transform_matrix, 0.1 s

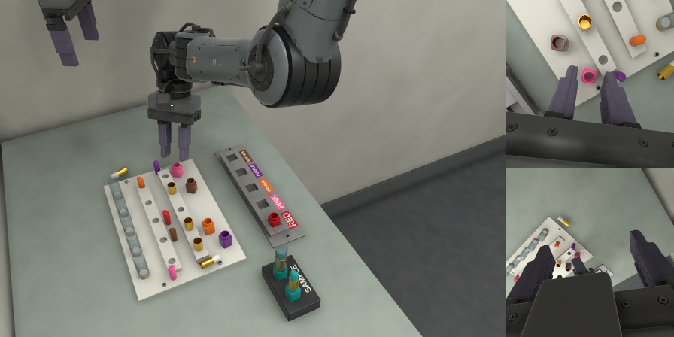R 534 22 265, 0 0 -100, 0 -100 0, 94. L 356 95 70, 4 34 -94, 99 -15 -1, 30. Base. Camera 108 760 668, 9 -72 -69, -99 -11 -1
right matrix: 1.000 0.000 0.001 0.534 0.000 -1.000 -0.001 0.022 0.001 0.001 -1.000 0.265; gripper: 0.094
left matrix: 0.139 0.989 0.044 0.356 0.930 -0.146 0.337 0.095 0.340 -0.006 -0.940 0.070; gripper: 0.030
base: 0.000 0.000 0.000

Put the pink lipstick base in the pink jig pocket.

right matrix: 1.000 0.000 0.000 0.534 0.000 -1.000 0.000 0.022 0.000 0.000 -1.000 0.264
left matrix: 0.148 0.988 0.045 0.358 0.927 -0.155 0.341 0.093 0.344 -0.009 -0.939 0.070
